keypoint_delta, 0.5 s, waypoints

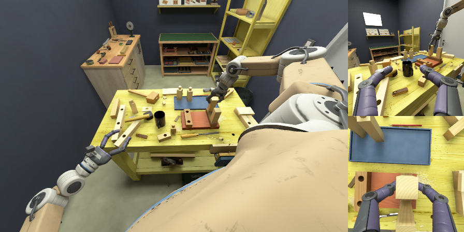R 266 525 600, -2 94 33, 100 1 4, 31, tips 0 -23 145, 0 25 145. L -246 474 300, 53 0 85, 85 0 -53, 60, tips 0 39 146, 0 -38 146. Base. Head -40 48. Camera 1575, 0 74 67, 100 0 0

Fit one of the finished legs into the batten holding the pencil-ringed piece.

R500509500515500500486500499t500524489i500462482 L500500500504500497496500502t500501500i500500500 B500500500 E504500
